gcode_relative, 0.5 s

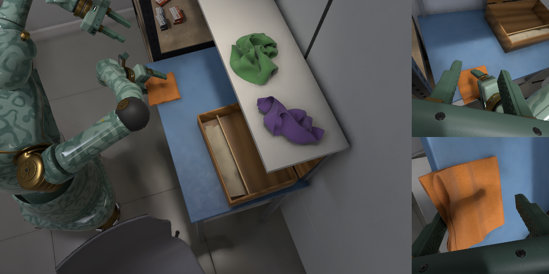R 570 4 39, 68 -7 -73, 72 -8 69, 90. L 527 73 286, 64 -52 -57, -63 -78 0, 49. Base. Camera 434 -704 1144, 18 35 -92, 90 -44 0

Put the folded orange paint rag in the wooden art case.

T1 G91 G1 X-4.6 Y0.3 Z-4.0 A0.1 B-0.3 C0.0 S63.9
